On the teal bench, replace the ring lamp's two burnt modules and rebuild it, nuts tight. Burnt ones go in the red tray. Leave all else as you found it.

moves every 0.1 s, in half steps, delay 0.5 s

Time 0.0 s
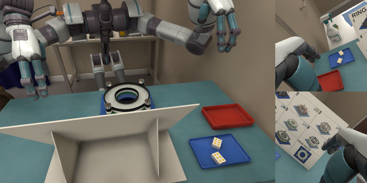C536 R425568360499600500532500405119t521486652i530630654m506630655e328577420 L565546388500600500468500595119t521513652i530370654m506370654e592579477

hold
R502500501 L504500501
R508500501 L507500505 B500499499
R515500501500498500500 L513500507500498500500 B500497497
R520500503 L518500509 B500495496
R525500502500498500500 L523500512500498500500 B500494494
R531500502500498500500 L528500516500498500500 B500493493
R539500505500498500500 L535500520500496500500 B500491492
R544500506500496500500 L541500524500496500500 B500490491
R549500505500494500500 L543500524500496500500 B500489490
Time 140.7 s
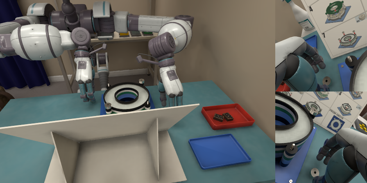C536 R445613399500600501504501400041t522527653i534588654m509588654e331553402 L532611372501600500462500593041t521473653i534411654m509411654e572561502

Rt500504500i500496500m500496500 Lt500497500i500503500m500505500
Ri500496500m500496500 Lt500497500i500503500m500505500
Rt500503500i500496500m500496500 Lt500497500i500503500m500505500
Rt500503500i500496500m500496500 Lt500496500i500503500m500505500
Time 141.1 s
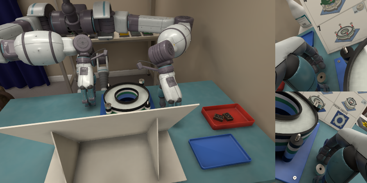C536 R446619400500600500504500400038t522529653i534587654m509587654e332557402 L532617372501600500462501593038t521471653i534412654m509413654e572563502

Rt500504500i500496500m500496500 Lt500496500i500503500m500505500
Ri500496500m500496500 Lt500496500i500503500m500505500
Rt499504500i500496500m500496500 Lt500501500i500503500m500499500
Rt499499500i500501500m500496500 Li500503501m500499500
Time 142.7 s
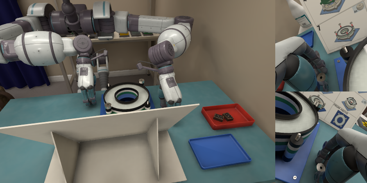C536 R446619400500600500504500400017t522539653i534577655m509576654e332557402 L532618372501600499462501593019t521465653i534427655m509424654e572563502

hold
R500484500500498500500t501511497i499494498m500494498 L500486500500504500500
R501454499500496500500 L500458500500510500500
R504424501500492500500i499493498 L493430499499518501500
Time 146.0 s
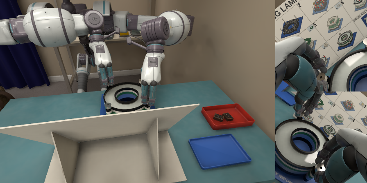C536 R467596404500600500521500402016t522539653i534576655m509575654e349542402 L511595370499600499505501600017t521463653i534426654m509425654e570559494

R503502497i500501500m500501500 L503504497t500501500m500499500
R517502480499498499500t500499500i500501500m500501500 L511502480t500501500i500499500m500499500
R530502460t500498500i500503500m500504500 L519500460499502499500t500503500i500497500m500496500
R529502456t501497499i500507500m500507500 L516502454t499504499i500491500m500492500
R519504457t501502498i500508500m500509500e507510498 L508504457t500501498i500490500m500490500
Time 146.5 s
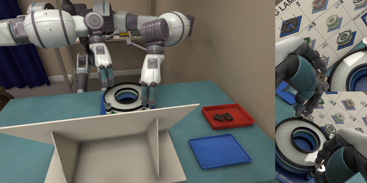C536 R467597404500600500521500402018t522538653i534577654m509576654e349543402 L511596370499600499505501600019t521464653i534425655m509424654e570559495

R502504460 L494502463m500493500e491496472
R485500466t496506498 L480498472t503496499
R474498478t495504498 L467496485t505494499
R467498488t490505499 L463498498t507494500
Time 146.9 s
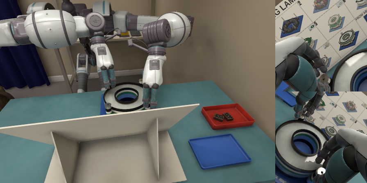C536 R470597401500600500522500402031t521526655i534578655m509578654e351544402 L513596366499600499505501600029t522473654i534424654m509423654e569560492

R466498503t489500500 L463498512t510498501
R469500517t491496501 L468498525t513502502
R481500529t494493501 L484500531t512509503
R496500533t497493501 L502502532t506513503
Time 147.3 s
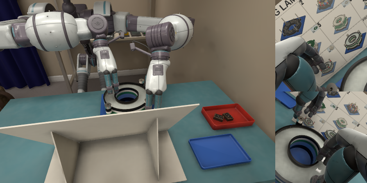C536 R473598394500600500522500402040t527526653i534586655m509586654e351545401 L514597360499600499506501600044t517478653i534414654m509414654e567560487

R513500527t500494501 L520502525t501511502
R526502519t502496501 L529502514t498508501
R530502509t506497502 L530500501t494505501
R531500497t510501502 L530500490t492502500
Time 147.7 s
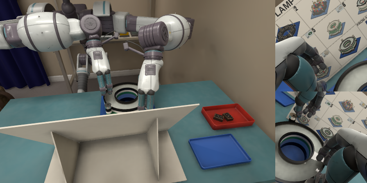C536 R466598393500600500521500402031t519535651i534586655m509587654e345545401 L507596360500600499507501600028t522462651i534414654m509413654e567560485

R528500483t512505501 L522500477t491498500
R522502471500502500500t512511500 L512502470t491493499
R505504463t508515499 L498502468t494490499
R490502465t502515498 L481502471t497488499
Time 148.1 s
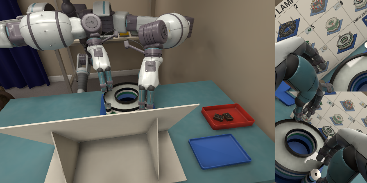C536 R466597398500600499522499402038t512528652i534586655m509587654e347545402 L509596365500600499506501600040t531474654i534414654m509413654e569560490

R474500475t498511498 L469500484t501489499e493496479
R467498488t495507498 L463498498t506490499
R469500503t493502499 L466498512t508496500
R473500516t493497500 L472498523t511501501
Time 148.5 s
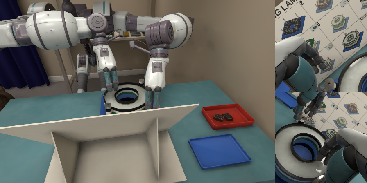C536 R472597398500600500522500403049t521517655i534586655m509587654e352544402 L514596363499600499505501600050t523484654i534414654m509413654e568560490

R483500526t493493501 L488500530t510509502
R496500533t495490502 L502502532t507514503
R512502531t497488503 L517502528t503516503
R524502524t501487503 L530502518t497517503
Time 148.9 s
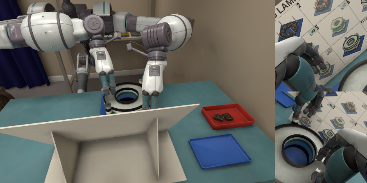C536 R469598392500600500521500402029t528537652i534586655m509587654e348545401 L511597358500600499506501600033t512467652i534414654m509413654e567560485

R533502512t506488503 L534502502t494513502
R537502499t511493502 L534502491t491507500
R529502484t513501501 L524504478t490500499
R519502471t511508500 L512504470t492495499
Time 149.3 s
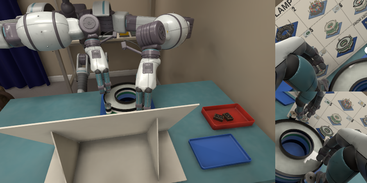C536 R464597396500600500521500402027t518539651i534586655m509587654e345544402 L506596363500600499506501600028t528461651i534414654m509413654e567560487

R502500466t506511499 L494502469t495493499
R488500469t502513499 L480500475t498492499
R476500476t497512498 L472498486t502492500
R469500486t494509499 L466498498t507491500e496494487
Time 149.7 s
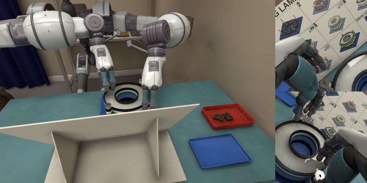C536 R470598399500600500522500403048t515518654i534586655m509587654e350544402 L512596365499600499505501600049t527482654i534414654m509413654e569560491

R467500499t491505499 L465500510t509494501
R471500513t490499500 L468500522t513498501
R481500526t490494500 L479500530t517503502
R491500533t491490501 L491500536t517512503
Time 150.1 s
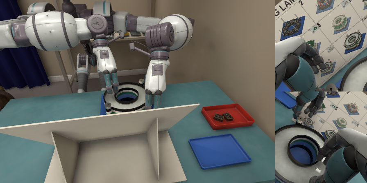C536 R472598394500600500522500402041t530525654i534586655m509587654e351544401 L513597359499600499506501600046t513480653i534414654m509413654e567561487

R499500524t495487502 L502502527t511518504
R504502513t499487502 Lt504519504
Rt502491502 Lt500513502
Rt505494501 Lt497507501
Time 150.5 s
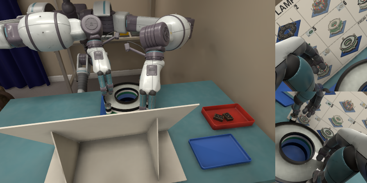C536 R466598393500600500521500402026t526540651i534586655m509587654e346544401 L509597359500600499507501600026t510460650i534414654m509413654e567560486

Rt507497501 Lt496503500
Rt508499501 Lt494497499
Rt508501501 L500498500t494494499
Rt507502501 L500498500t494493499
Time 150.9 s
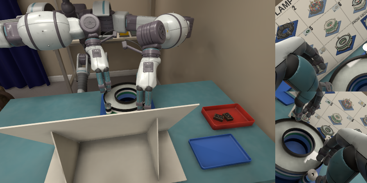C536 R465598398500600499522499402036t515530652i534586655m509587654e345544402 L507596364500600499506501600039t530473654i534414654m509413654e568560489

Rt507504500 Lt494493499
Rt507505500 Lt494492498
R504500499t508506500
Rt508507499 Lt494491498
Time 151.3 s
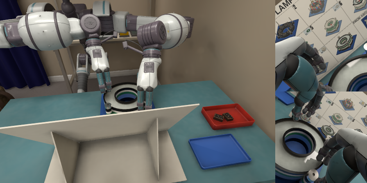C536 R465598397500600500522500402042t517524653i534586655m509587654e345544402 L507597364499600499506501600045t526479654i534414654m509413654e568560489

R510500501t508507499 L511498500500500500500
R519500510t508508499 L521498504t494491498
R530498509t509509499 L531498502t493490498
R537498502t509510499 L537498494
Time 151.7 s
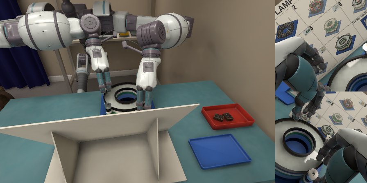C536 R465598398500600500522500402042t519524654i534586655m509587654e345544402 L507597365499600499505501600043t523476654i534414654m509413654e568560489

R535500487t509513499 L534500480t493488498
R525502471t505514498 L519502469t495487498
R508502466t501511498 L499504466t500490499
R492500468t497502499 L484502471t502496500
R483498478t494495501 L477498483t504503501
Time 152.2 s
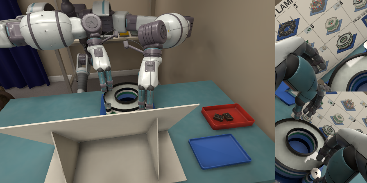C536 R467598400500600500522500403043t519523654i534586655m509587654e348544402 L509596366499600499505501600043t523477653i534414654m509413654e569560491

R476498488t494493501 L473498496t505506501
R473500499t495494501 L473500508t506508501e500494497
R473502510t494493501 L475504517t507510502
R478502523t494491501 L485502527t507513503
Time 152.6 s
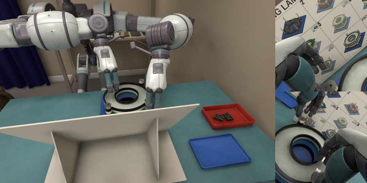C536 R472598395499600500522500402031t529535652i534586655m509587654e352544401 L514597360499600499505501600032t516466652i534414654m509413654e568560488

R491500533t496489502 L496502535t505516503
R506500534t498489502 L513502532t501515502
R522500529t501491501 L527502524t497513501
R529502519t504494501 L533502509t496507500
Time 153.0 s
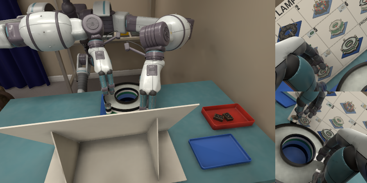C536 R468597392500600500521500402031t525535652i534586655m509587654e347544401 L509596358499600499506501600029t517462651i534414654m509413654e566560484

R533502507t508498501 L531504494t495502500
R530502490t509503500 L524504484t496498500
R522500477t509508500 L514502474t496495500
R509500470t506512499 L501500470t498492499
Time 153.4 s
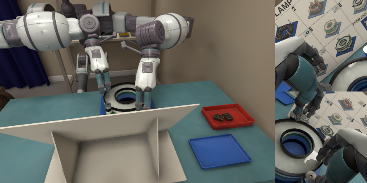C536 R465597397500600500521500402037t516529653i534586655m509587654e345544402 L507596364500600499506501600041t527474654i534414654m509413654e568560488

R497502466t502515499 L488500472t500490499
R483502472t498515498 L476500479t503488499
R471500481t495511498 L466498489t506487499
R467500493t491508498 L462498502t511488500
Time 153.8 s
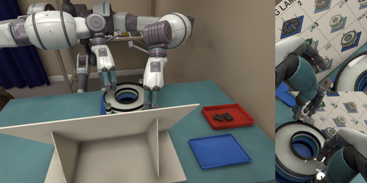C536 R470598399500600500522500402048t517518654i534586655m509587654e351544402 L513597364499600499505501600049t523482654i534414654m509413654e569560491

R469500509t491501499 L465500516t512495500
R478500523t494498500 L476500527t515502502e504492513
R491498530t496495501 L495500534t510508502
R508500530t499494502 L513500529t504509502
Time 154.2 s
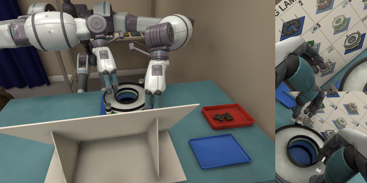C536 R472598394500600500522500402038t531528654i534586655m509587654e351544401 L513597359499600499506501600045t512479653i534414654m509413654e567561486

R520502525t501492502 L524504521t500509502
R529502516t505491502 L528504508t496509501
R534502508t510490503 L531502497t493508501
R535502495t514496502 L532502484t491505500
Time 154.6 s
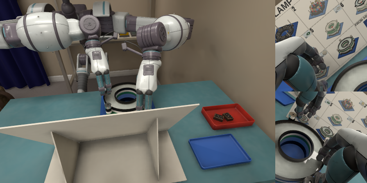C536 R465598394500600500521500402029t520537651i534586655m509587654e345544402 L506597360500600499506501600029t524463651i534414654m509413654e567560485

R532504478t517503501 L525504474t489499500
R518504467t514510500 L509504467t488492499
R498504462t508514499 L492504468t490486498
R483502469t501512499 L476500476t496485498
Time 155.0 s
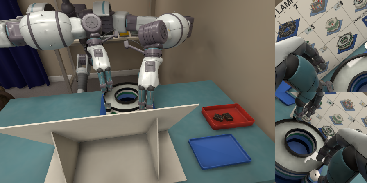C536 R466598399500600500522500402036t510530652i534586655m509587654e347544402 L509596365499600499506501600039t533472654i534414654m509413654e568560490

R473498482t498508499 L466498489t502486499
R469498498t495504499 L466498503t506491500
R472500512t493500500 L469498517t510496501
R479502522t492496500 L479498527t512503502
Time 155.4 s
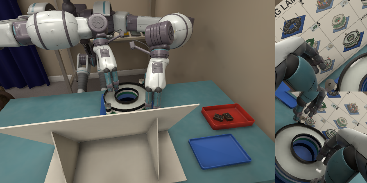C536 R473598397500600500522500402045t527521654i534586655m509587654e352544402 L514597362499600499505501600051t521485654i534414654m509413654e568560489

R491502530t490491501 L493500533t509508502
R502502530t493488502e504508499 L509502528t506512503
R513502524t495483503 L519502518t502516503
R530504524t499480504 L534504511t497517502
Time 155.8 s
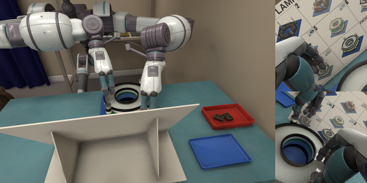C536 R468598392500600500521500402030t530536652i534586655m509587654e347544401 L509597358499600499506501600031t511465651i534414654m509413654e567561484

R551504530t503479504 L554504513t492517502e512492537
R539504537500492500500t509477504 L546506525500492500500t489518502
R501504542500476500500t517475505 L513506538500476500500t481520502
R482506541500474500500t521472506 L494508538500476500500t476521502
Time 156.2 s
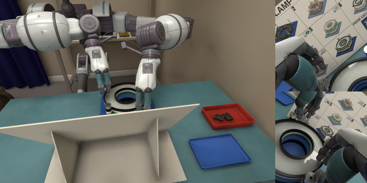C536 R465598396500600500521499402023t519543650i534586655m509587654e345545402 L507597363499600499506501600027t528461651i534414654m509413654e568561488

R491506524t524479504 L491500521499488499500t483507499
Rt505504500 Lt496494500
R497502494t498512499 Lt502488500
Rt495514499
